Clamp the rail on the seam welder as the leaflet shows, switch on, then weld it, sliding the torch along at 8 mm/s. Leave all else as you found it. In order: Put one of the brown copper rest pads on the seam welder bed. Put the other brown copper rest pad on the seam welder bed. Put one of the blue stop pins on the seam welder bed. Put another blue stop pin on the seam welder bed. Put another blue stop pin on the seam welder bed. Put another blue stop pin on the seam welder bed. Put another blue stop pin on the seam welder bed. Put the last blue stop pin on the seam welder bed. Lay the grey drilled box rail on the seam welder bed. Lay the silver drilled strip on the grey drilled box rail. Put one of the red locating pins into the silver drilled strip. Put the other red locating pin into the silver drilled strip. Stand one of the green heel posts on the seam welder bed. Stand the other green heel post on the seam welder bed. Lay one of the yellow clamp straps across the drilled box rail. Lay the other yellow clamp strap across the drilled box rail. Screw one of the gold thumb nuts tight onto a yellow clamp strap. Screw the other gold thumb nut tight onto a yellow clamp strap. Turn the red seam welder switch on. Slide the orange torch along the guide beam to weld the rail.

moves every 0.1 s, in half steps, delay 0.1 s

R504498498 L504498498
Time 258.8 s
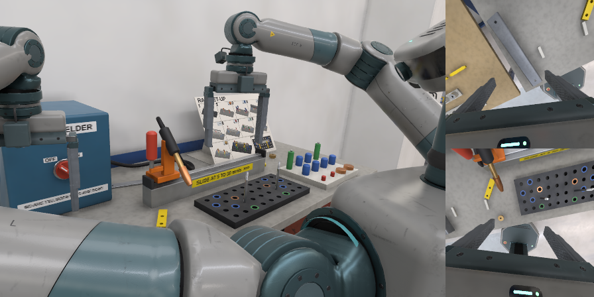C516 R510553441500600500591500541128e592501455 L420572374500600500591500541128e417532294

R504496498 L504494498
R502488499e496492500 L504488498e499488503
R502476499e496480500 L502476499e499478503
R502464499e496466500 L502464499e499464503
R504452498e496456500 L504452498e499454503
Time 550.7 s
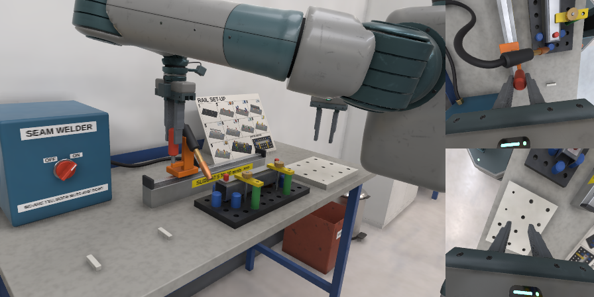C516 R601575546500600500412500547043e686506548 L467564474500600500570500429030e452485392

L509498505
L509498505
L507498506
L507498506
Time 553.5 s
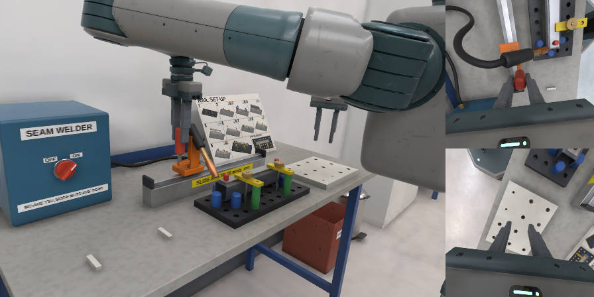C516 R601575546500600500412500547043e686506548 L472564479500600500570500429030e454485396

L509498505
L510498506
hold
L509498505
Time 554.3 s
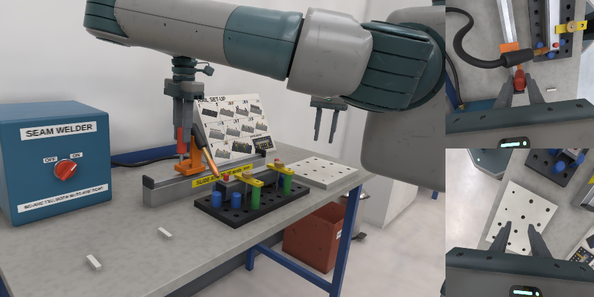C516 R601575546500600500412500547043e686506548 L473564480500600500570500429030e454485398

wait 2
L505498502
L506498504
L507498506
L509498505
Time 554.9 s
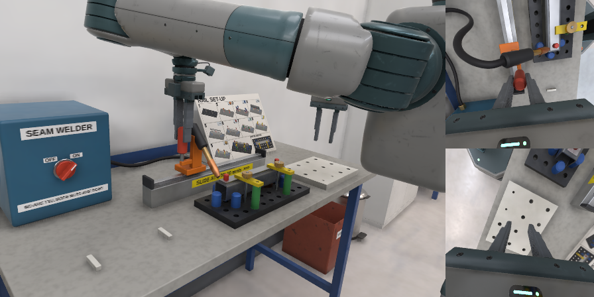C516 R601575546500600500412500547043e686506548 L473564480500600500570500429030e454485398

L509498505
L509498505
L509498505
L509498505
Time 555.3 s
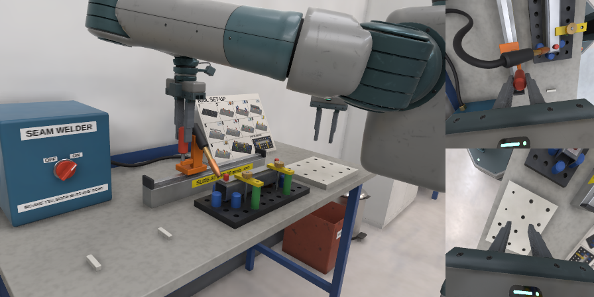C516 R601575546500600500412500547043e686506548 L474564481500600500570500429030e454485399

L509498505
L509498505
L509498505
L509498505
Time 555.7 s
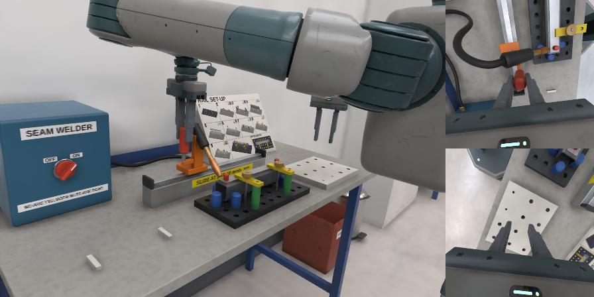C516 R601575546500600500412500547043e686506548 L475564481500600500570500429030e455485400

L509498505
L509498505
L509498505
L509498505
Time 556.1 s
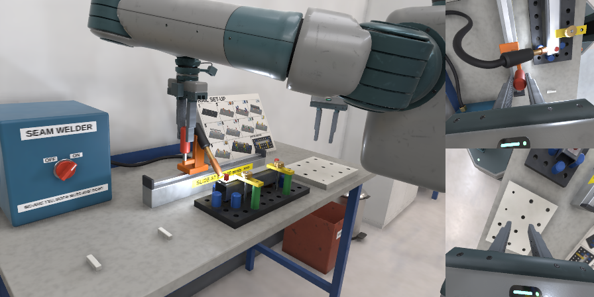C516 R601575546500600500412500547043e686506548 L475564482500600500570500429030e455485400

L509498505
L509498505
L509498505
L507498506
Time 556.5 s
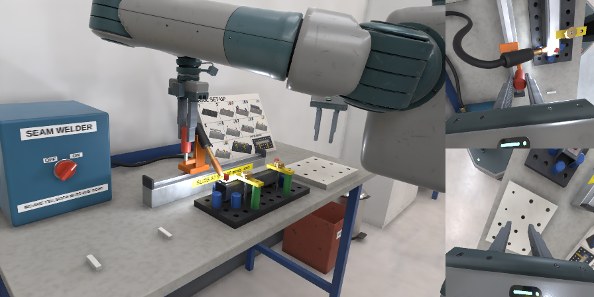C516 R601575546500600500412500547043e686506548 L476564483500600500570500429030e455485401

L507498506
L507498506
L507498506e504496509
L507498506
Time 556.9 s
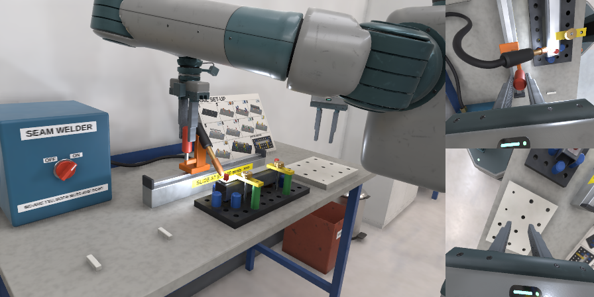C516 R601575546500600500412500547043e686506548 L476564483500600500570500429030e455485402

L509498505
L509498505
L509498505
hold
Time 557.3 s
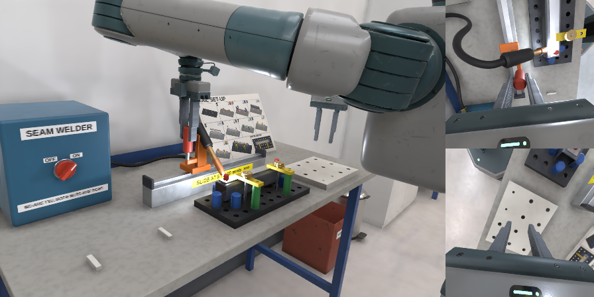C516 R601575546500600500412500547043e686506548 L477564484500600500570500429030e456485402

L507498506
L507498506
L509498505
L507498506
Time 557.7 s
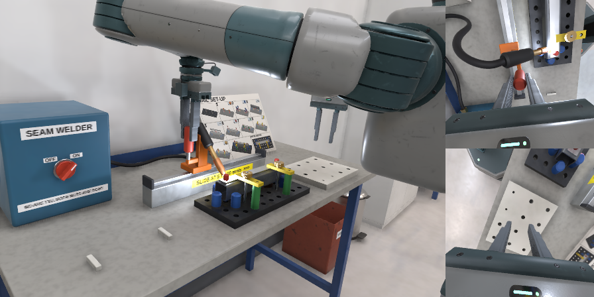C516 R601574546500600500412500547043e686506548 L478564485500600500570500429030e456485403

L507498506
L507498506
L507498506
L507498506
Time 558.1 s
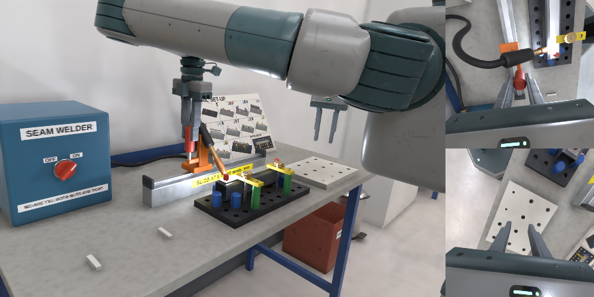C516 R601575546500600500412500547043e686506548 L478564485500600500570500429030e456485404

L507498506
L507498506
hold
L506498504
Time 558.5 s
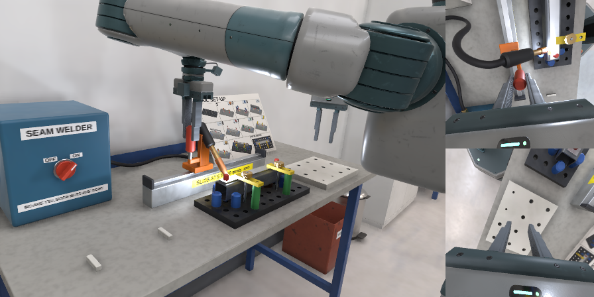C516 R601575546500600500412500547043e686506548 L479564486500600500570500429030e457485405

L507498506
L509498505
L509498505
L507498506
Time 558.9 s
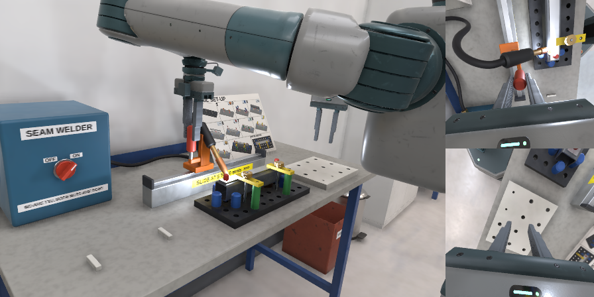C516 R601575546500600500412500547043e686506548 L480564486500600500570500429030e457485405

L507498506
L507498506
L507498506
L507498506
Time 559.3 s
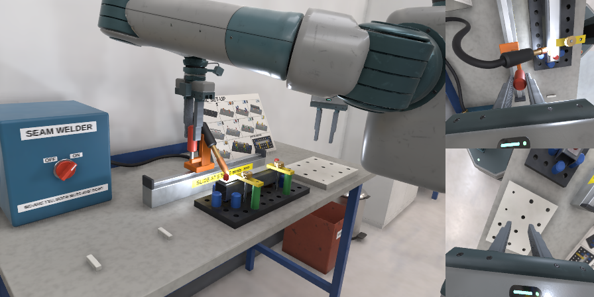C516 R601575546500600500412500547043e686506548 L480564487500600500570500429030e457485406

L507498506
L507498506
L507498506
L507498506
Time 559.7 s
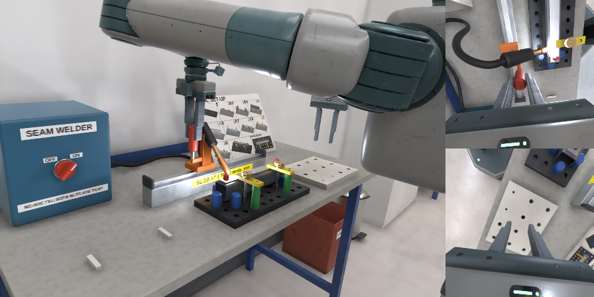C516 R601575546500600500412500547043e686506548 L481564488500600500570500429030e457485407

L507498506
hold
L506498504
L506498504
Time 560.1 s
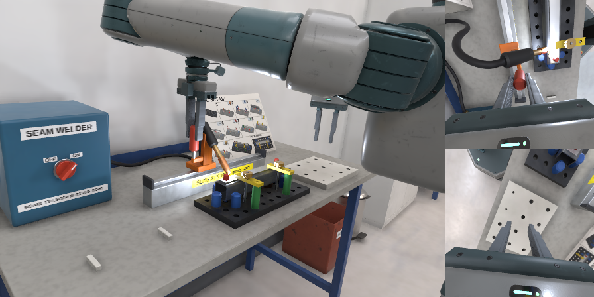C516 R601575546500600500412500547043e686506548 L481564488500600500570500429030e458485407

L507498506
L509498505
L509498505
L507498506
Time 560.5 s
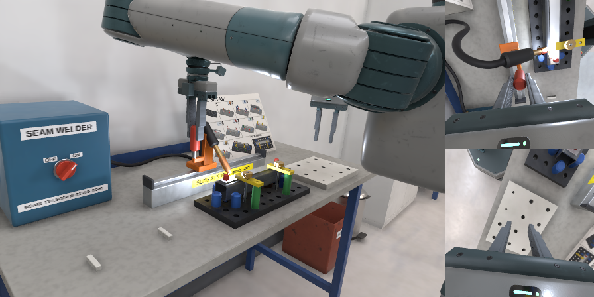C516 R601575546500600500412500547043e686506548 L482564489500600500570500429030e458485408

L507498506
L507498506
L507498506
L507498506
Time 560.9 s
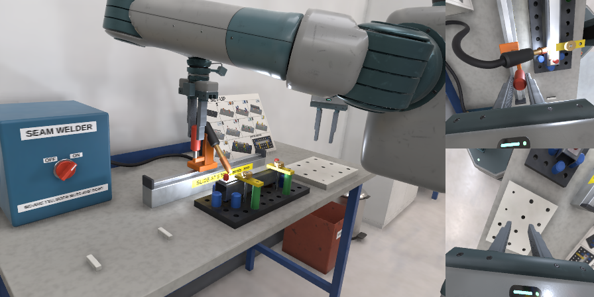C516 R601575546500600500412500547043e686506548 L483564489500600500570500429030e458485409

L507498506
L507498506
L507498506
L507498506
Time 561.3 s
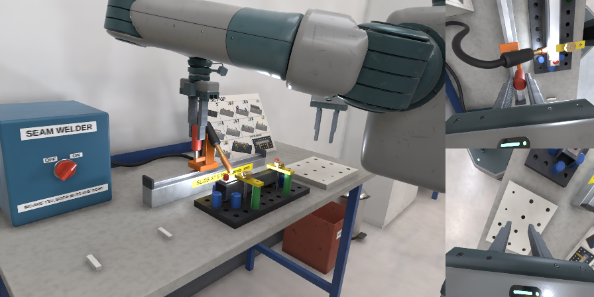C516 R601575546500600500412500547043e686506548 L483564490500600500570500429030e459485409

L507498506
hold
L506498504
L506498504
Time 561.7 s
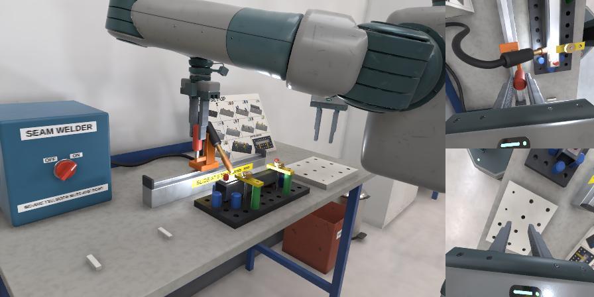C516 R601575546500600500412500547043e686506548 L484564491500600500570500429030e459485410

L509498505
L509498505
L509498505
L509498505
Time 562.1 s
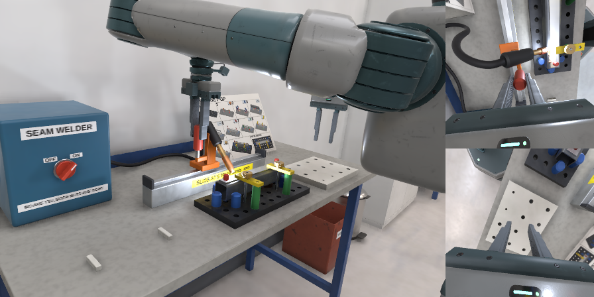C516 R601575546500600500412500547043e686506548 L484564491500600500570500429030e459485411

L509498505
L509498505
L507498506
L506498504
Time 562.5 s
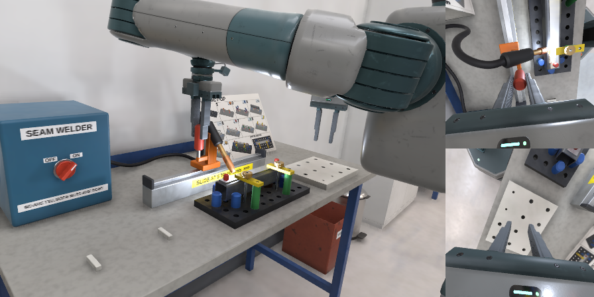C516 R601575546500600500412500547043e686506548 L485564492500600500570500429030e459485411

hold
hold
hold
L505498502
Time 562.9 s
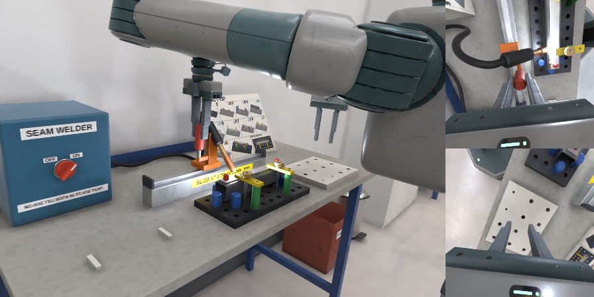C516 R601575546500600500412500547043e686506548 L485564492500600500570500429030e460485412

L506498504
L507498506
L509498505
L509498505
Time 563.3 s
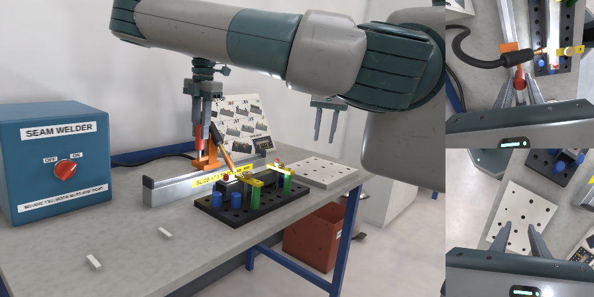C516 R601575546500600500412500547043e686506548 L486564492500600500570500429030e460485412

L509498505
L509498505
L509498505
hold
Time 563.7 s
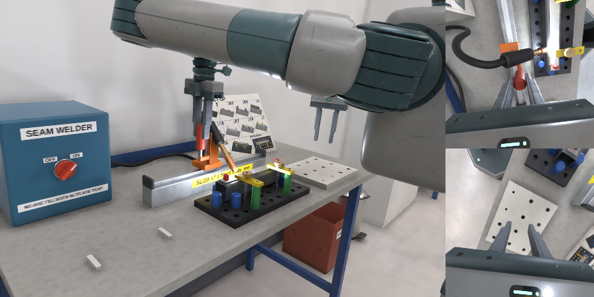C516 R601575546500600500412500547043e686506548 L486564493500600500570500429030e460485413

L507498506
Le505498511
L507498506
L506498504
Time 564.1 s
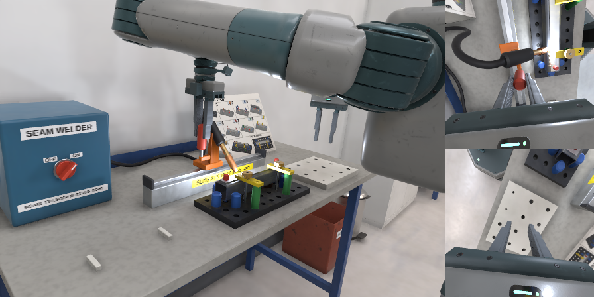C516 R601574546500600500412500547043e686506548 L487564494500600500570500429030e461485414

L507498506
L507498506
L509498505
hold
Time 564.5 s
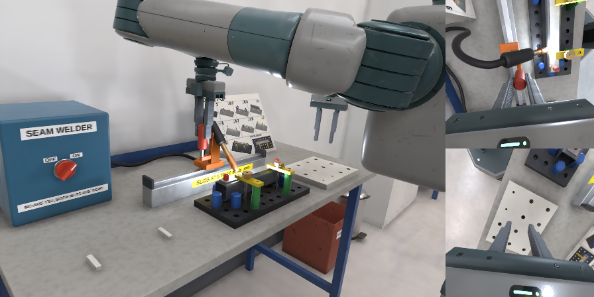C516 R601575546500600500412500547043e686505548 L488564494500600500570500429030e461484414

L509498505
hold
L509498505
hold
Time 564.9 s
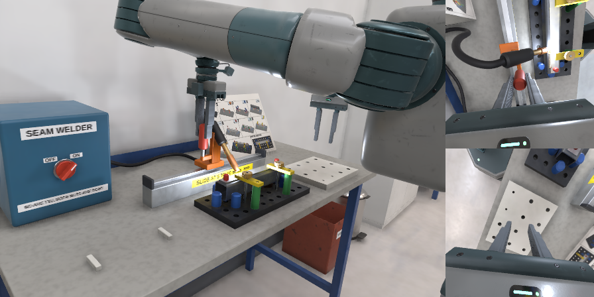C516 R601575546500600500412500547043e686505548 L488564495500600500570500429030e461484415

L509498505
L509498505
L509498505
L509498505
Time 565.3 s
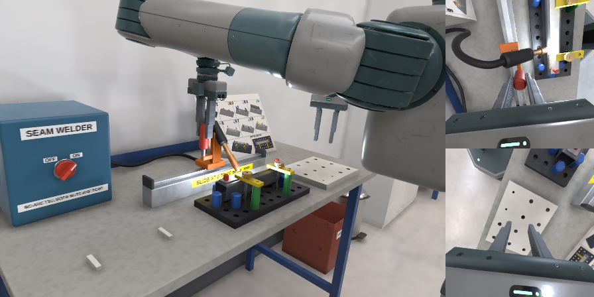C516 R601575546500600500412500547043e686505548 L489564495500600500570500429030e462485416

hold
L507498506
hold
L507498506
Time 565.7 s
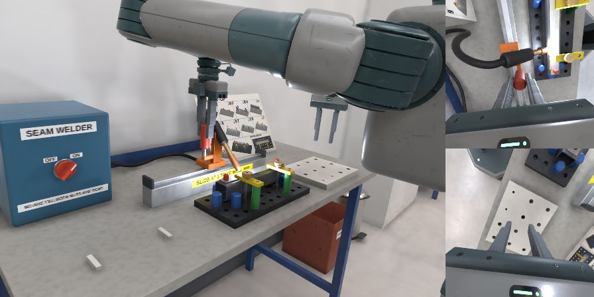C516 R601575546500600500412500547043e686505548 L489564496500600500570500429030e462485417

L507498506
L509498505
hold
L506498504
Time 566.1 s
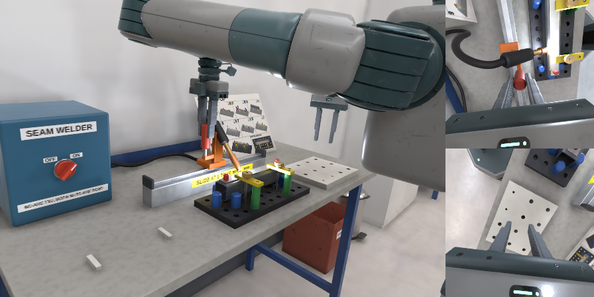C516 R601575546500600500412500547043e686505548 L490564497500600500570500429030e462485417

L507498506
L509498505
hold
L509498505
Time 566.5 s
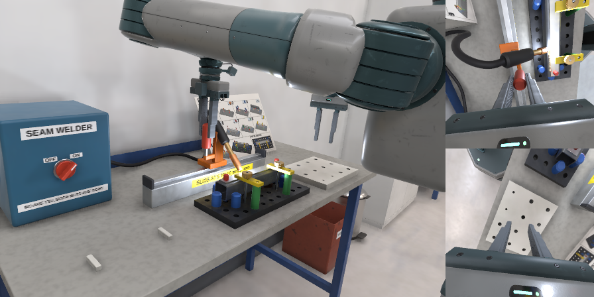C516 R601575546500600500412500547043e686505548 L491564497500600500570500429030e463485418

hold
L509498505
hold
L509498505
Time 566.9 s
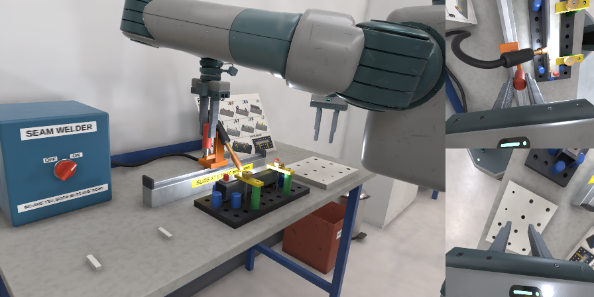C516 R601575546500600500412500547043e686505548 L491564498500600500570500429030e463485419

hold
L509498505
hold
L507498506
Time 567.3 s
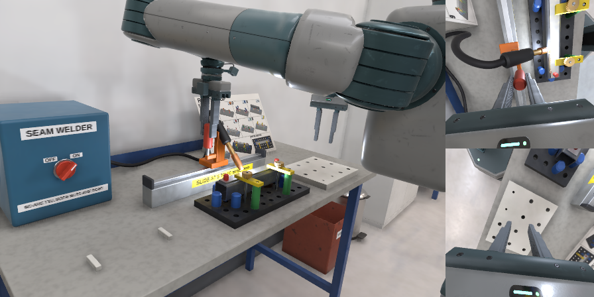C516 R601575546500600500412500547043e686505548 L492564498500600500570500429030e463485419

L507498506
hold
L506498504
L506498504
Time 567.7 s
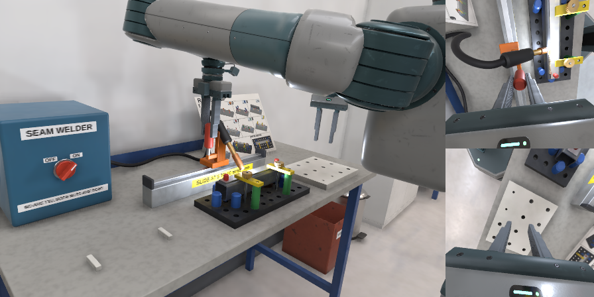C516 R601575546500600500412500547043e686505548 L492564499500600500570500429030e464485420

L507498506
L509498505
hold
L507498506
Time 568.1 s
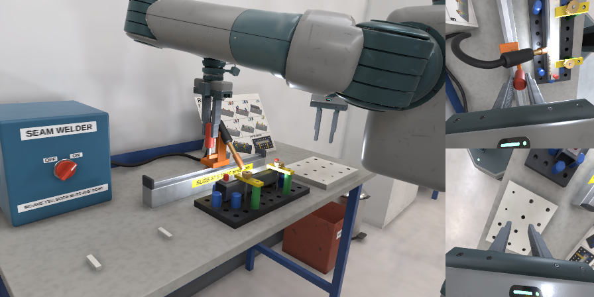C516 R601575546500600500412500547043e686505548 L493564500500600500570500429030e464485420

hold
L509498505
hold
L509498505
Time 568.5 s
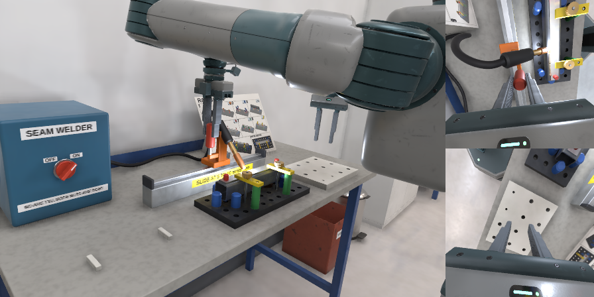C516 R601575546500600500412500547043e686505548 L494564500500600500570500429030e465485421

hold
L507498506
L506498504
L506498504
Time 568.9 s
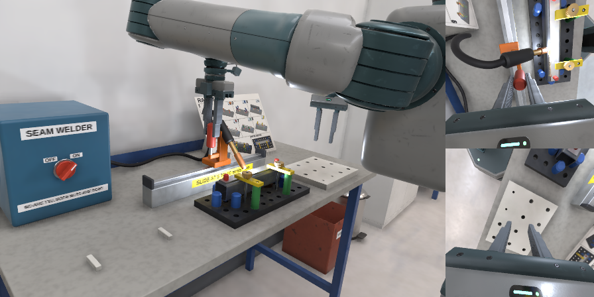C516 R601575546500600500412500547043e686505548 L494564501500600500570500429030e465485422

L506498504
L507498506
L509498505
hold
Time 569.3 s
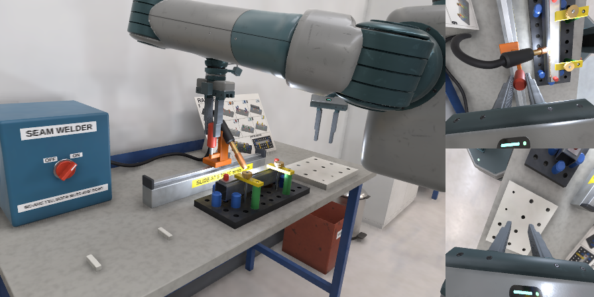C516 R601575546500600500412500547043e686505548 L495564501500600500570500429030e465485422

L506498504
L506498504
L506498504
L507498506
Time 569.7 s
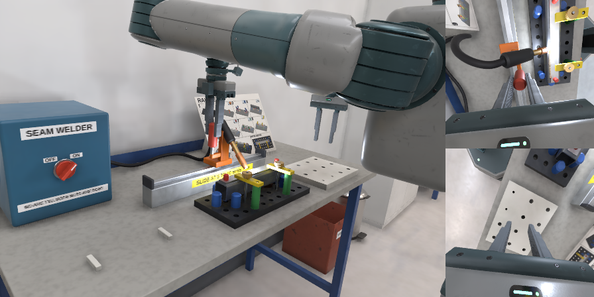C516 R601575546500600500412500547043e686505548 L495564502500600500570500429030e466485423

L509498505e506498508
Le506498508
L509498505
hold
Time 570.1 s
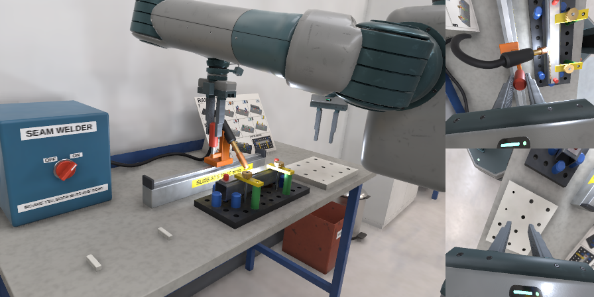C516 R601575546500600500412500547043e686506548 L496564503500600500570500429030e466485424

L509498505
hold
L509498505
hold
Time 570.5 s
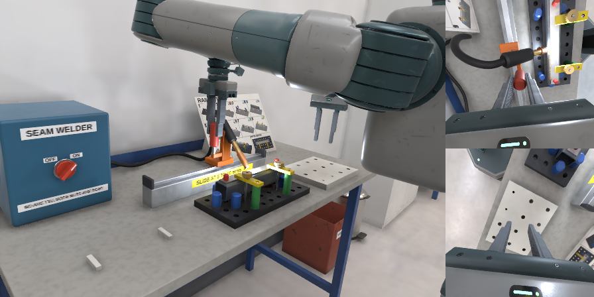C516 R601575546500600500412500547043e686506548 L497564503500600500570500429030e467485424

L509498505
hold
L509498505
hold
